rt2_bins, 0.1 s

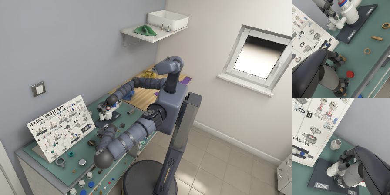R 533 24 136, -1 -1 -100, 94 -34 0, 32, tips 15 23 124, 24 70 125, 6 69 125, -10 42 56, -22 42 51. L 397 188 74, 1 0 -100, -87 50 0, 39, tips 15 -20 124, 24 -74 125, 6 -74 126, -10 -40 66, -21 -39 59. Base. Camera -96 983 1131, 23 -79 -57, -92 -37 14

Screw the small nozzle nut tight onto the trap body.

0 128 128 128 130 128 146 173 127 125 128 128 130 128 128 130 128 128 127 128 128 128 128 128 128 128 128 128 128 151 128 128 128 128 128 128 128 128 128 128 128 128 128 128 128 128 128 128
